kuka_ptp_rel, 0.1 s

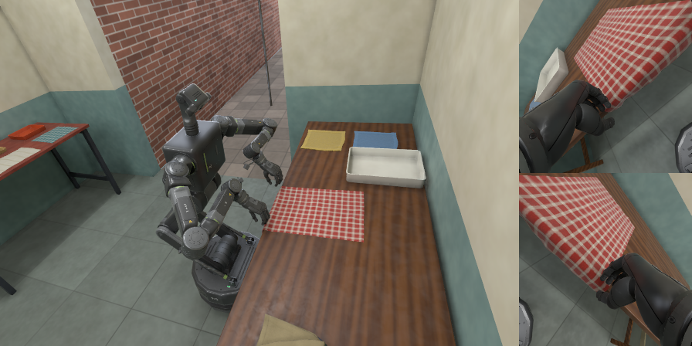R joints 62 50 -82 142 27 -91 75, 351 -142 37, 1 -8 -100, 98 18 0, 21, tips 15 28 125, 21 64 125, 4 65 126, -12 64 122, -28 66 110. L joints 62 48 -83 143 26 -95 77, 339 133 38, 1 8 -100, -98 17 0, 20, tips 15 -29 124, 21 -63 125, 4 -64 125, -13 -63 122, -28 -66 109. Torso joints 253. Base. Camera 766 -1006 986, -33 75 -58, 94 31 -13

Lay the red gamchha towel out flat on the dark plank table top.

R: PTP_REL {A1 -0.05, A2 -0.11, A3 -0.04, A4 0.08, A5 -0.08, A6 -0.16, A7 0.09}
R: GRIP(38.2)
R: SET_ring({ring_x 0.0, ring_y 0.9, ring_z 0.0})
R: SET_little({little_x -1.0, little_y 1.5, little_z 0.0})
L: GRIP(38.0)
L: SET_ring({ring_x 0.0, ring_y -1.5, ring_z 0.2})
L: SET_little({little_x 0.5, little_y -1.5, little_z 0.0})
